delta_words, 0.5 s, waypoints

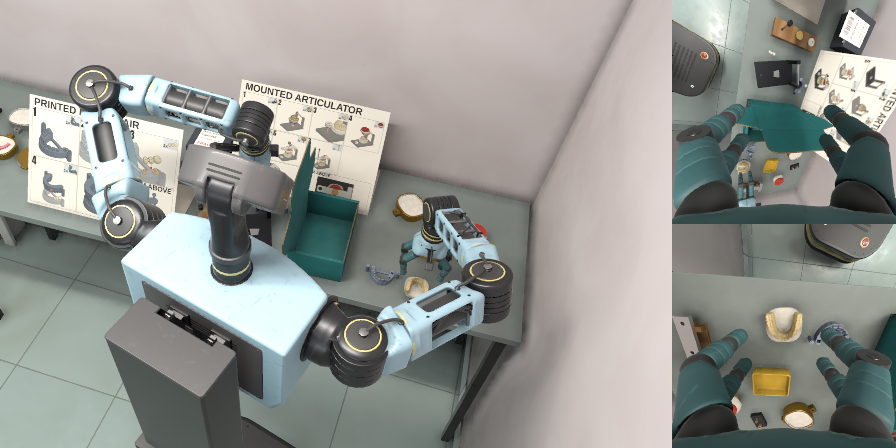R 321 1267 919, 0 100 0, -99 0 17, 76, tips 19 -46 131, 19 46 131, -19 46 131, -19 -46 131. L -94 1023 988, -1 94 35, -4 -35 94, 82, tips 19 49 131, 19 -49 131, -19 -49 131, -19 50 131. Base. Camera 2193, 6 77 64, 100 -8 0

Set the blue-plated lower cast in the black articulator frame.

R down 67 away 1 ccw 1 close 30t500517499i500476498m500476498r500524498 L right 0 open 1t500501500i500500500m500500500r500500500 B500500500
